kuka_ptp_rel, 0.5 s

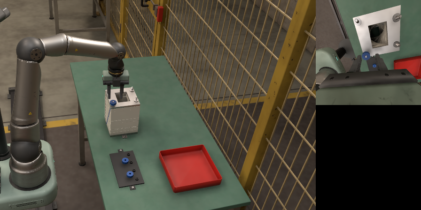R joints -75 14 -55 102 11 70 114, 434 203 234, 0 -2 -100, 99 -12 0, 42. Torso joints 484. Base. Camera 104 -1162 1281, 29 74 -61, 95 -30 10

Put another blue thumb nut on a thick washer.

PTP_REL {A1 9.16, A2 5.12, A3 9.43, A4 -8.90, A5 -0.88, A6 1.67, A7 -35.73}
